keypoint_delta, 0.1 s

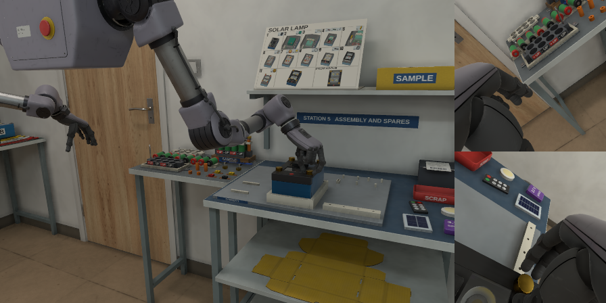R 256 323 1063, 0 100 0, 82 0 -58, 26, tips 15 26 124, 22 68 125, 5 67 125, -12 42 58, -28 39 53. L -578 273 1305, 0 100 0, -48 0 -88, 96, tips 15 12 123, 26 -105 124, 5 -106 125, -16 -106 122, -40 -102 103. Base. Camera 451, -1 23 97, 100 3 0

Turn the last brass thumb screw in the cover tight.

R500500500495500501505500499t500499500i501501500m500501500r500499505l500499505 L500500500t500500500 B500500500
